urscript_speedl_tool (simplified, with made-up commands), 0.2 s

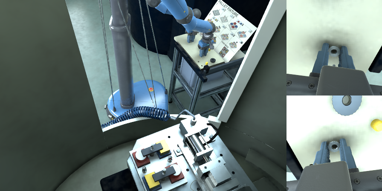R 434 1085 1271, 0 100 0, 92 0 39, 24. L 365 1085 1437, 0 100 0, -92 0 -39, 24. Base. Camera 1252, 0 78 63, 100 0 0

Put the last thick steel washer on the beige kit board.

right: speedl(in_tool([0.000, 0.000, 0.000, 0.00, 0.00, 0.00]), a=5)
right: rq_move(150)
left: speedl(in_tool([0.000, 0.000, 0.000, 0.00, 0.00, 0.00]), a=5)
left: rq_move(150)
set_base([0.000, 0.000, 0.00])
